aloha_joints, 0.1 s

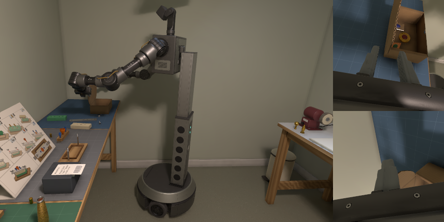R joints 42 -6 1 52 -31 -44 87, 773 -72 178, 64 46 -62, -50 -36 -79, 0. L joints 39 35 -14 57 -80 0 13, 618 305 186, 34 -76 -56, -91 -41 0, 36. Torso joints 942. Base. Camera -428 1624 596, 27 -91 -31, -95 -30 6
[0.687, 0.610, -0.248, 1.002, -1.389, 0.001, 0.226, 0.32, 0.725, -0.098, 0.017, 0.916, -0.546, -0.773, 1.525, 0.00, 0.942, 0.000, 0.000, 0.000]

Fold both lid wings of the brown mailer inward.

[0.684, 0.595, -0.282, 1.002, -1.343, 0.005, 0.234, 0.29, 0.757, -0.104, 0.005, 0.837, -0.520, -0.731, 1.499, 0.00, 0.941, 0.000, 0.000, 0.000]
